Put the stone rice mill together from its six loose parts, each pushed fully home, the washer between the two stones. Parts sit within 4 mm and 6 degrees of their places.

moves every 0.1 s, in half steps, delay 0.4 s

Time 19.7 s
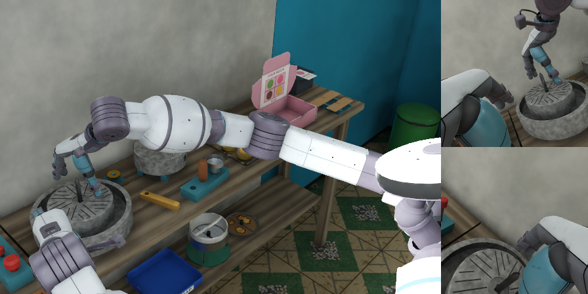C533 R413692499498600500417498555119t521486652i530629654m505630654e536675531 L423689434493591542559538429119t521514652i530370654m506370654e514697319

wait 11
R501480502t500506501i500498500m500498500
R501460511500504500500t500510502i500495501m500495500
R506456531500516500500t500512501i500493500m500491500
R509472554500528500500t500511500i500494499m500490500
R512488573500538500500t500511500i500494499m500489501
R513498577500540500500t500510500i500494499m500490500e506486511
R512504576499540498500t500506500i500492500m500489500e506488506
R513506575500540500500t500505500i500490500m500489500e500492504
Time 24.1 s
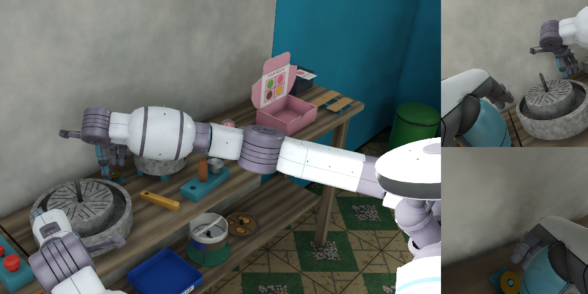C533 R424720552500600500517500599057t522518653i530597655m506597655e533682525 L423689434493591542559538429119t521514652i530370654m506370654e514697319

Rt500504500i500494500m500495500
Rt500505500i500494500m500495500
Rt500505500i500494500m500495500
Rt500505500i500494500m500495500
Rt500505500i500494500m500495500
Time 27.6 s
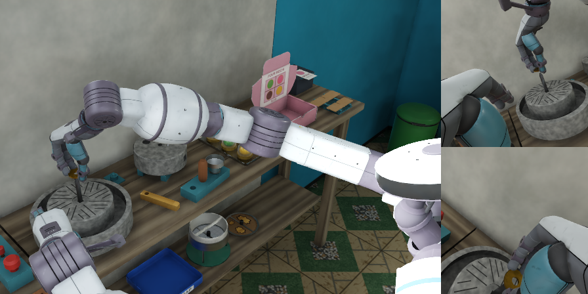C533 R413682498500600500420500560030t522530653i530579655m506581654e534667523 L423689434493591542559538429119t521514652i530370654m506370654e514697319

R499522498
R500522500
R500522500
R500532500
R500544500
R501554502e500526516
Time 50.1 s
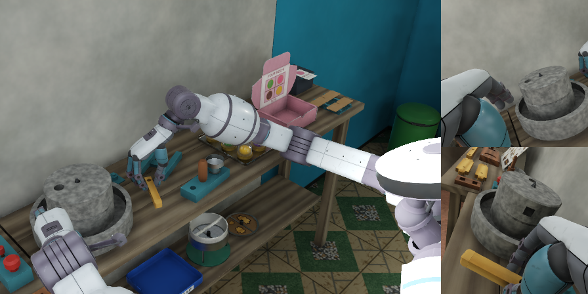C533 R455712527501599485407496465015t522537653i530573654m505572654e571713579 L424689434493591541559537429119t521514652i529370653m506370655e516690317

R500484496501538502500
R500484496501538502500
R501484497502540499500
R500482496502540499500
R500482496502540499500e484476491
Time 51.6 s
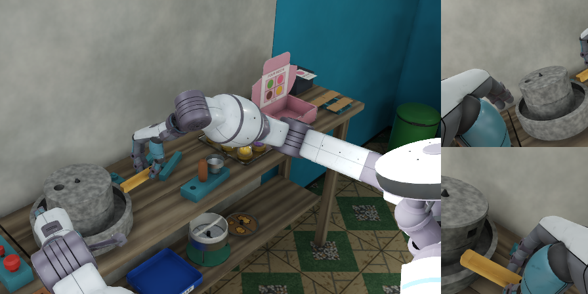C533 R454699525487599491422495562015t521537653i530573654m505572654e563702573 L424689434493591541559537429119t521514652i529370653m506370655e516690317

R500492500500514500500e495468496
R500496500e499482498
R500500500499502498500
R500502500
R500500500500500500500
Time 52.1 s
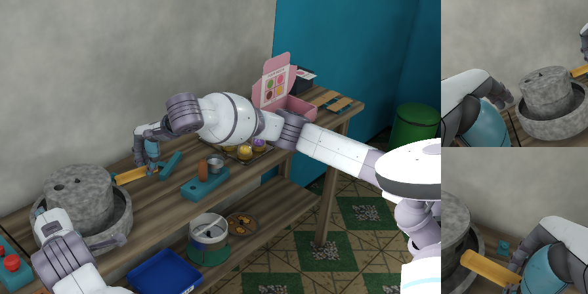C533 R454695524486599496444495582015t521537653i530573654m505572654e558693569 L424689434493591541559537429119t521514652i529370653m506370655e516690317

hold
hold
hold
hold
hold
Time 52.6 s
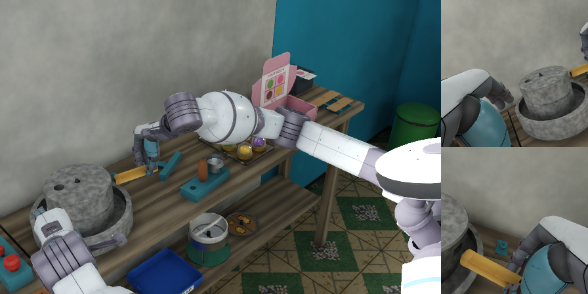C533 R454695524486599496445495584015t521537653i530573654m505572654e558691569 L423689434493591541559537429119t521514652i529370653m506370655e516689316

hold
Ri499490497
hold
hold
hold
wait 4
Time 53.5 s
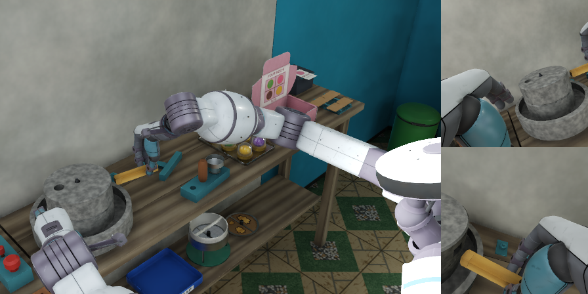C533 R454695524486599496445495583015t521537653i530573655m505572654e558691569 L424689434493591541559537429119t521514652i529370653m506370655e516689316

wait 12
R492500502501498502500
R485498501500498504500
R480498497500498504500
R482498492
R481500490
R484500491499500503500
R490500494
hold
hold
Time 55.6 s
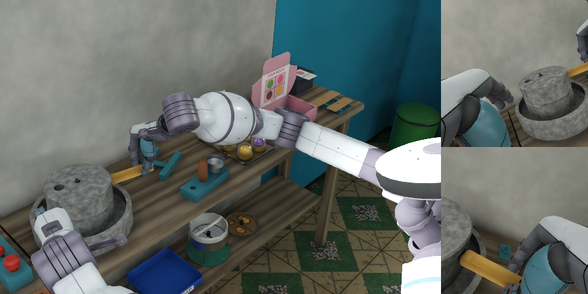C533 R450695524484599496444494583015t521537653i530573655m505572654e557691568 L424689434492591541559537429119t521514652i529370653m506370655e516689316

hold
hold
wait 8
R489500492t503516496i499488495m501495498
R475500484t504525493i499482493m501492497
R467500477t504529491i500480492m501491496
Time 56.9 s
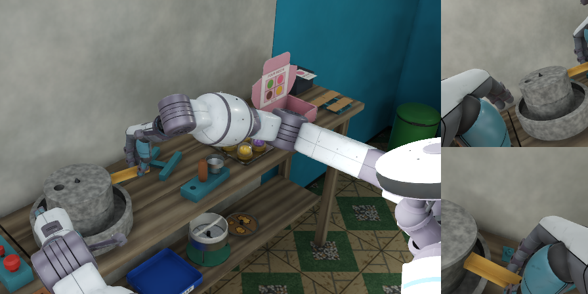C533 R448695523483598496444494583015t521537653i530572655m505572654e555691566 L424689434493591541559537429119t521514652i529370653m506370655e516689316

R467498477t504530490i500480492m501490496
R473498483
R482498487m500490496
R490500494
Re500494500
R495502496
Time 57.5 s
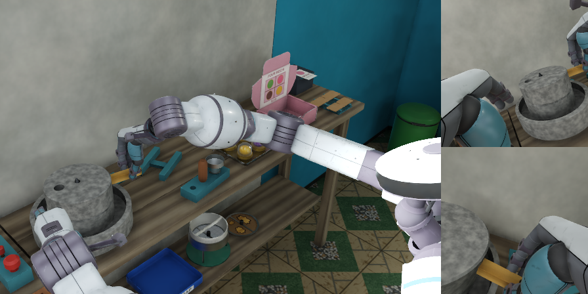C533 R442695519483599496444494583014t521538653i530572654m506572654e551690561 L423689434493591541559537429119t521514652i529370653m506370655e516689316

hold
hold
hold
hold
hold
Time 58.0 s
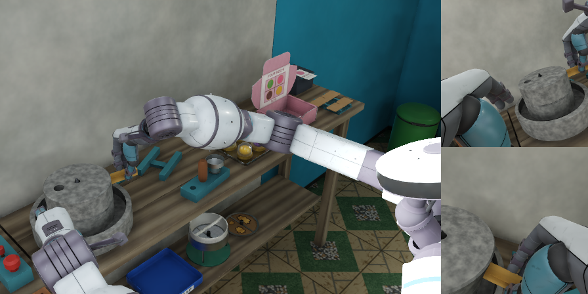C533 R440694518483598496444494583014t520537653i529571654m506572655e550688559 L424689435492591541559537429119t521514652i529370653m506370655e516689317

Rt506530490
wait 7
R499502498t504518495i500488496m500494498
R500502500t501503499i500498499m500499499
R502502499t500499500i500501500m500501500
R503500501
R501488502t500499500i500501500m500501500
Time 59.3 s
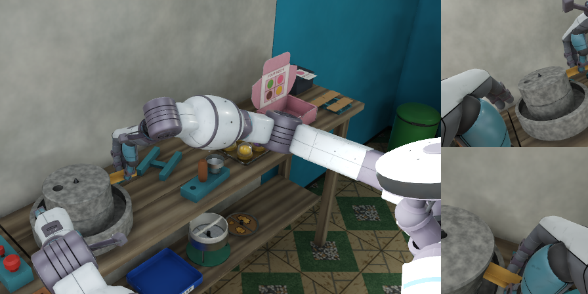C533 R440694517483598496444494583014t521537653i529572654m506572654e550688559 L424689434492591541559537429119t521514652i529370653m506370655e516689316

R504474503502500499500m500501500
R518464508501496497500t500497500i500504500m500504500
R537466518501494497500t501494500i500509500m500509500
R563482536502490495500t501493500i500511500m500512500e545480557
R582504546502486492500t501492500i500512500m500512500e569474581
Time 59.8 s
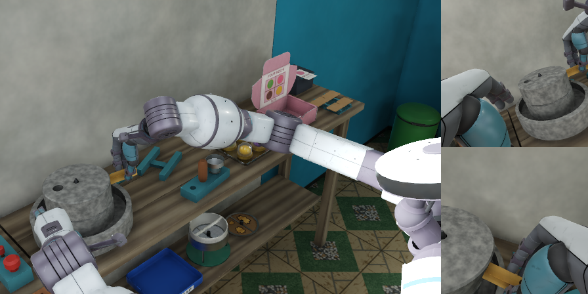C533 R440693517483598496444494583019t520535654i529574655m505574655e550688559 L423689434493591541559537429119t521514652i529370653m506370655e516689316

R592514552503484489500t500491500i500511500m500511500e586468590
R595516548501484490500t500492500i500510500m500509500e585478581
R595514548501484490500t500496500e580500572
R595516548501484490500e578510564
R593516549503484489500e578514560
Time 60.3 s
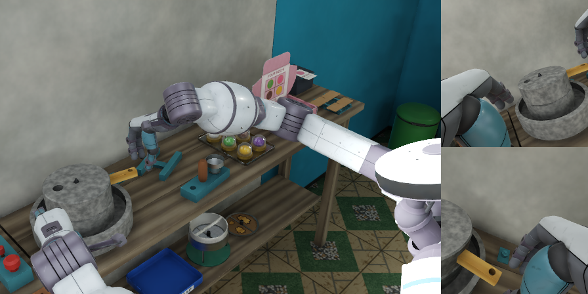C533 R454689525487599497437494578041t521526654i529587655m505588655e558683569 L423689434493591541559537429119t521514652i529370653m506370655e516689316

R589514547503486489500e577510554
R579514541501486490500e570510544
R567512534500488491500
R548508526501492493500
R532506517502496495500
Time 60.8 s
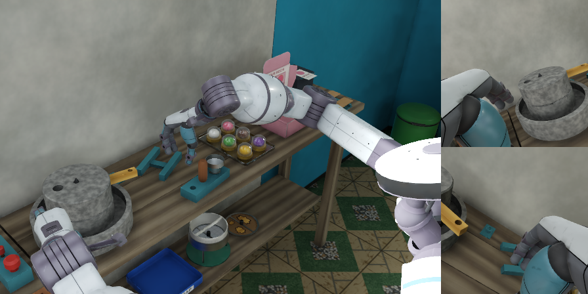C533 R479692537495600499427497568054t521520654i529595655m505595655e580683588 L423689434493591541559537429119t521514652i529370653m506370655e516689316

R515502507501498497500
hold
hold
hold
hold
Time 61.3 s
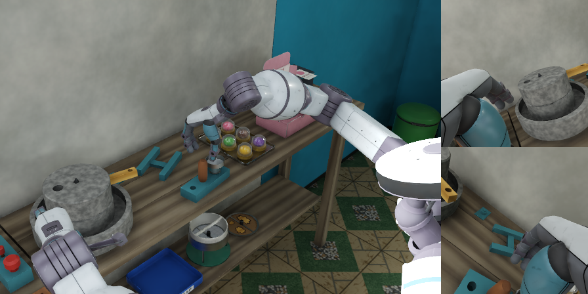C533 R493695544500600500422500562054t521520654i529595655m505595655e594685596 L424689434492591541559537429119t521514652i529370653m506370655e516689316

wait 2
R499520498t500504500i501499500m500498500
R498540496t500507500i501496500m500495500
R499554498t500507500i500495500m500494500
R500552500t500506500i500495500m500495500e513520507
R500542500t500505500i500495500m500494500
R500528500500498500500t500505500i500495500m500494500
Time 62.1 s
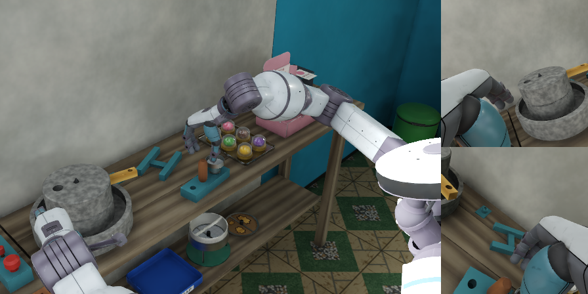C533 R493697544500600500422500562051t521522654i530595655m505594655e594685597 L424689434492591541559537429119t521514652i529370653m506370655e516689316

R500514500t500505500i500495500m500494500
Rt500505500i500495500m500494500
Rt500505500i500495500m500494500
Rt500505500i500495500m500494500
Rt500506500i500495500m500494500
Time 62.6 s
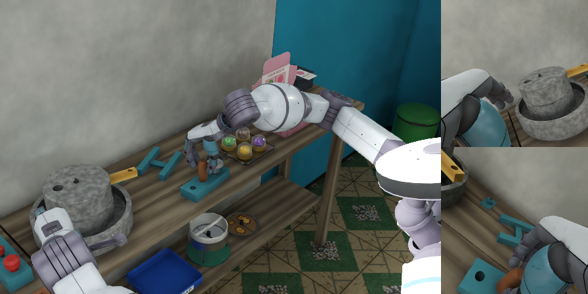C533 R493707544500600500421500561033t521531654i530587655m505584655e596691598 L424689434492591541559537429119t521514652i529370653m506370655e516689316

Rt500501500i500499500m500494500
Rt500505498i500498499m500499499
Rt501512496i500494498m501498498
Rt501515496i500492498m501497498
hold
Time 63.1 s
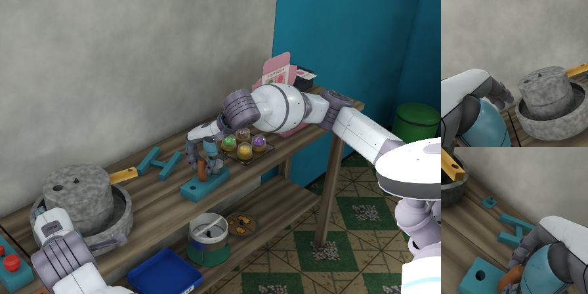C533 R493708544500600500421500561021t522537654i530580655m505576655e597691598 L424689434493591541559537429119t521514652i529370653m506370655e516689316

Rm500495498
R500494500i499491498
R500482500
R497466499
R488452495
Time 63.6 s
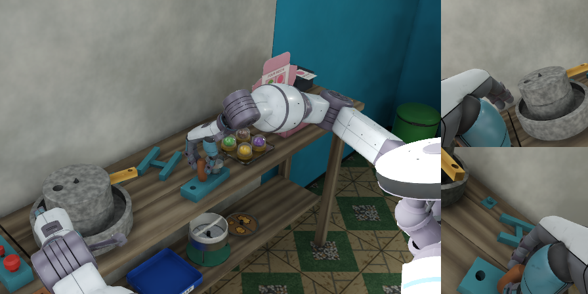C533 R493708544500600500421500561019t522539653i530580655m506576655e597691598 L424689434493591541559537429119t521514652i529370653m506370655e516689316

R470446487
R442444473e438464466
R421446463e421460452
R409444459t501514496i500491497e413456440
R409444459t501516496i500489497m501495498
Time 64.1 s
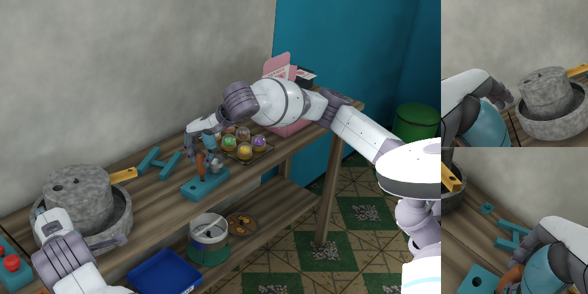C533 R492702543500600500421500562019t522539653i530580655m505576655e595689597 L424689434492591541559537429119t521514652i529370653m506370655e516689316

R409442459501502502500t502518495m501494498
R409444459i499489497
R407444459t502517495
R413446461m500494497e437456427
R422450465e449454432
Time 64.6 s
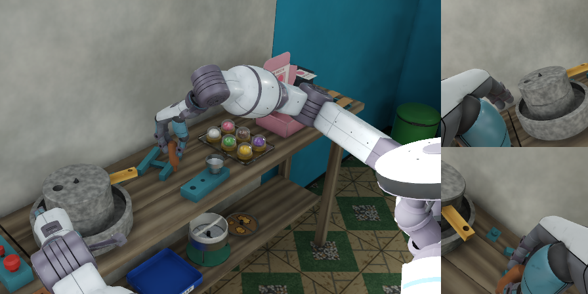C533 R470686534501600499421501561018t521539653i531580655m506576655e575679584 L423689434493591541559537429119t521514652i529370653m506370655e516689316

R436460471
R455470481
R471484489
R486492496
hold
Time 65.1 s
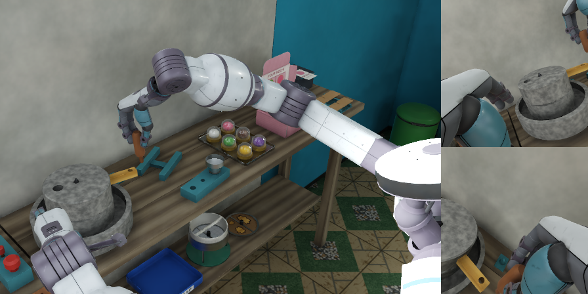C533 R450674525502600499422502562018t522539653i530580655m506576654e557668565 L423689434493591541559537429119t521514652i529370653m506370655e516689316

hold
hold
hold
hold
hold
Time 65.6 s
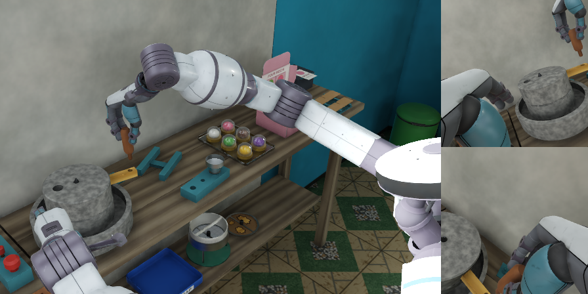C533 R443669522501600500421501562018t522539653i530580655m506576654e553664559 L424689434493591541559537429119t521514652i529370653m506370655e516689316

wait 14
R502510492500500504500
R507520483502500508500
R507526480500500509500
R507524483500500509500
R503524489i499488496
R502522495
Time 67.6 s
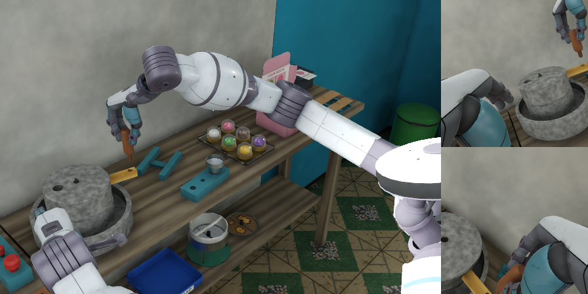C533 R444671521499600500422499562018t522539653i530580655m506576654e553665559 L424689434493591541559537429119t521514652i529370653m506370655e516689316

R500516500
R500514500
hold
hold
hold
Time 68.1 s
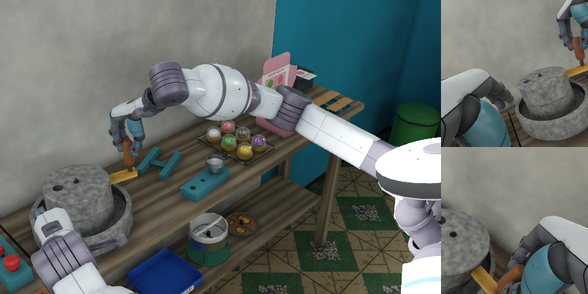C533 R444676518494600501422495562018t522539653i530580654m506575654e554670562 L424689434493591541559537429119t521514652i529370653m506370655e516689316

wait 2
R500508500
R500516500
R500520500e503504505
R499518503
R497512506
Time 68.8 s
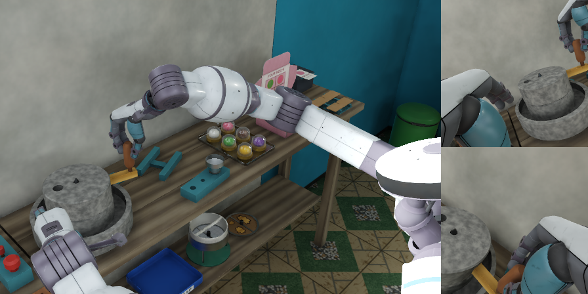C533 R444678518494600501422495562018t522539653i530580654m506575654e554671563 L424689434493591541559537429119t521514652i529370653m506370655e516689316

R490510510
R481504519
R473500526
R477500524
R484500516
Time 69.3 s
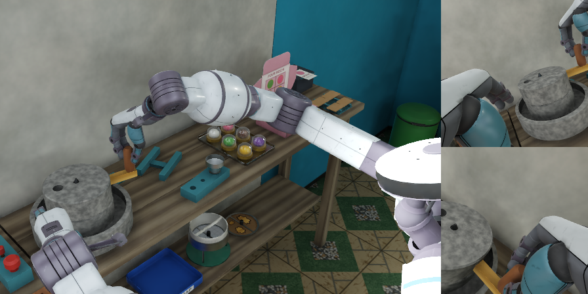C533 R444682519494600501422495562018t521539653i530580654m506575654e555673564 L424689434493591541559537429119t521514652i529370653m506370655e516689316

R492500507
hold
hold
hold
Rt503517495m501495499
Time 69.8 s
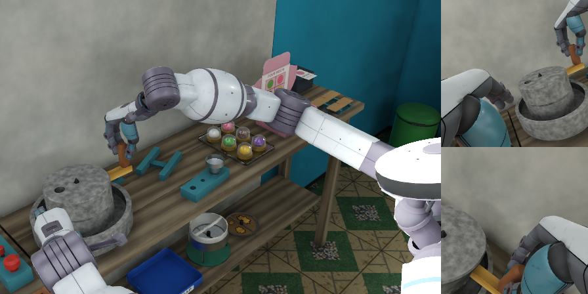C533 R439682524494600500422495562018t521539653i530580654m506575654e554673563 L424689434492591541559537429119t521514652i529370653m506370655e516689316

hold
hold
hold
hold
hold
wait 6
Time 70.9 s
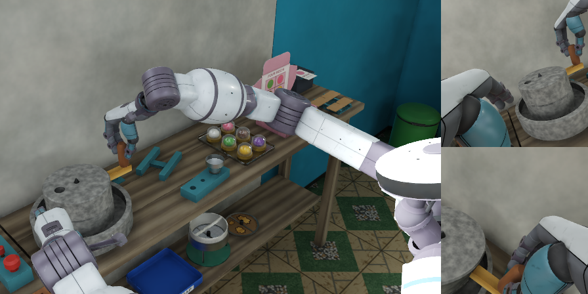C533 R439682524494600501422495562018t522539653i530580654m506576655e554673563 L424689434492591541559537429119t521514652i529370653m506370655e516689316

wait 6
R500500500t501510498i500493498m500497499
R501500502t500501500i500499500m500499500
R503500501t500499500i500501500m500501500
R503500501
R503500501t500500499i500501500m500501500
R503498501t500499500i500501500m500502500
R503496501t500496500i500505500m500505500
